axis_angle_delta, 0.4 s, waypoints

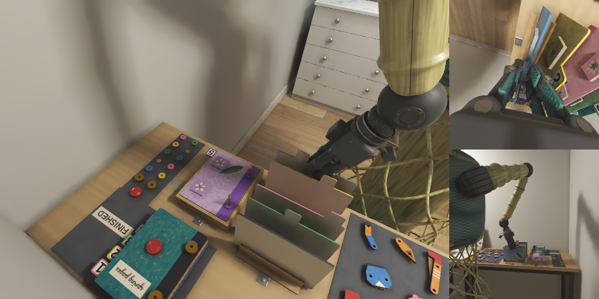R 476 -9 944, 18 -29 -94, 83 56 -1, 19. Base. Camera 834 220 1375, -31 -62 -72, -91 42 3

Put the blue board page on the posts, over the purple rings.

position: 0.0 0.1 0.1; rotation: 0.45 -0.86 0.22 0.2; gripper: 0.0
base: 0.0 0.0 0.0
